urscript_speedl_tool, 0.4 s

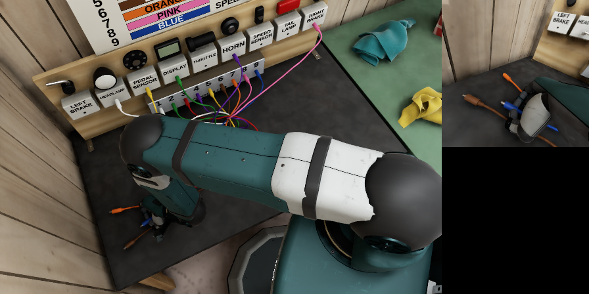R -260 994 245, -34 90 -28, -64 0 77, 0, tips 18 35 106, 19 56 107, 7 44 72. Base. Camera 990, -4 90 44, 100 4 0

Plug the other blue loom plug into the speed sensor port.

speedl(in_tool([0.004, 0.000, -0.010, 0.00, 0.00, 0.00]), a=5)
rq_move(254)
set_thumb([0.000, 0.004, -0.002])
set_index([0.001, -0.003, -0.002])
set_middle([0.000, 0.000, -0.010])
set_base([0.000, 0.000, 0.000])
